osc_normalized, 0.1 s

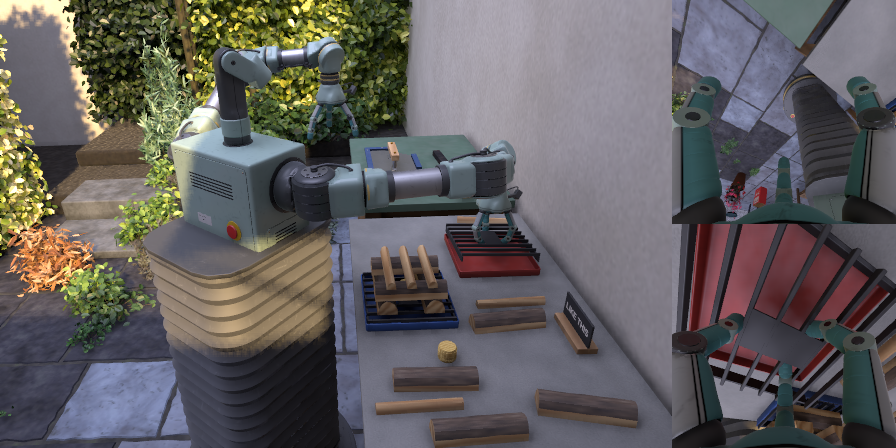R 553 -418 916, -7 -5 -100, -80 -60 8, 67, tips 0 -56 146, 32 16 146, -28 18 146. L 523 131 1152, 0 0 -100, 26 -97 0, 142, tips 0 82 147, 71 -41 147, -71 -41 147. Base. Camera -686 -880 1624, 68 57 -46, 63 -78 -4

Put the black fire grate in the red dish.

[0.006, -0.006, -0.010, 0.000, 0.000, 0.000, 0.27, 0.000, 0.000, 0.000, 0.000, 0.000, 0.000, 0.000, 0.000, 0.000, 0.000, 0.000, 0.000, 0.000, 0.000, 0.000, -1.00, 0.000, 0.000, 0.000, 0.000, 0.000, 0.000, 0.000, 0.000, 0.000, 0.000, 0.000, 0.000]
